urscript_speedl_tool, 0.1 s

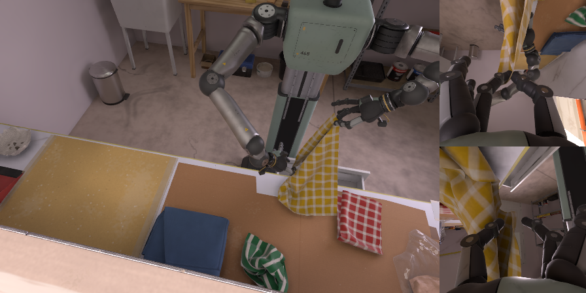R 321 1017 679, 70 64 30, -38 -1 92, 30, tips 0 -24 145, 23 102 129, 0 23 146, -23 102 129. L 429 723 668, -69 71 15, -27 -6 -96, 0, tips 0 5 143, 23 -77 145, 0 -6 148, -23 -78 145. Base. Camera 1979, 0 79 61, 100 -1 0

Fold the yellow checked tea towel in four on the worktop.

speedl(in_tool([0.004, -0.004, 0.047, 0.00, 0.00, 0.00]), a=5) # right
rq_move(195) # right
set_thumb([0.000, 0.000, 0.000]) # right
set_index([0.000, 0.000, 0.000]) # right
set_middle([0.000, 0.000, 0.000]) # right
set_ring([0.000, 0.000, 0.000]) # right
speedl(in_tool([0.000, 0.000, 0.000, 0.00, 0.00, 0.00]), a=5) # left
rq_move(255) # left
set_thumb([0.000, 0.000, 0.000]) # left
set_index([0.000, 0.000, 0.000]) # left
set_middle([0.000, 0.000, 0.000]) # left
set_ring([0.000, 0.000, 0.000]) # left
set_base([0.000, 0.000, 0.00])
